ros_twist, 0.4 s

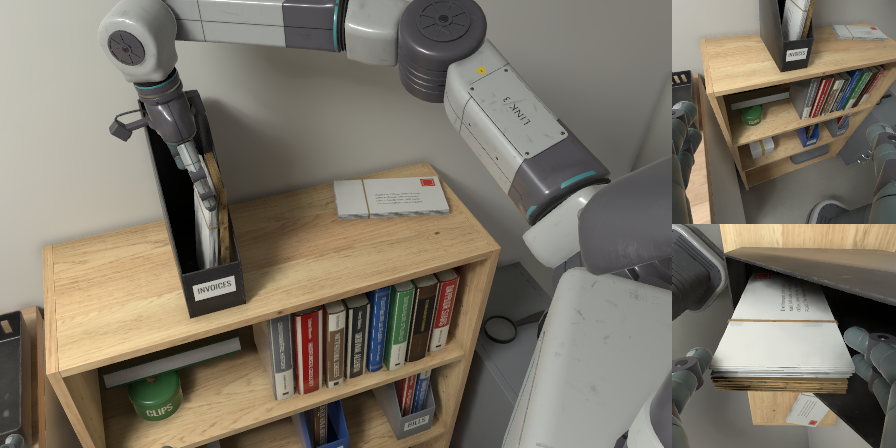R 598 -356 1274, -13 -13 -98, 75 -66 -1, 106, tips 0 -66 145, 12 54 147, -12 61 146. L 447 63 1262, 32 -82 -47, -92 -38 3, 126, tips 0 75 145, 12 -74 147, -12 -74 147. Camera 113 239 1822, 30 -70 -65, -91 -40 1

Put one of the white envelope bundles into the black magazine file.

right_twist: {linear: {x: 0.001, y: 0.000, z: -0.002}, angular: {x: 0.00, y: 0.00, z: 0.00}}
right_gripper: {position: 0.105}
right_thumb: {thumb_x: 0.000, thumb_y: -0.012, thumb_z: -0.002}
right_index: {index_x: 0.000, index_y: 0.000, index_z: 0.000}
right_middle: {middle_x: 0.000, middle_y: 0.016, middle_z: -0.003}
left_twist: {linear: {x: 0.002, y: 0.000, z: -0.001}, angular: {x: 0.00, y: 0.00, z: 0.00}}
left_gripper: {position: 0.126}
left_thumb: {thumb_x: 0.000, thumb_y: 0.000, thumb_z: 0.000}
left_index: {index_x: 0.000, index_y: 0.000, index_z: 0.000}
left_middle: {middle_x: 0.000, middle_y: 0.000, middle_z: 0.000}
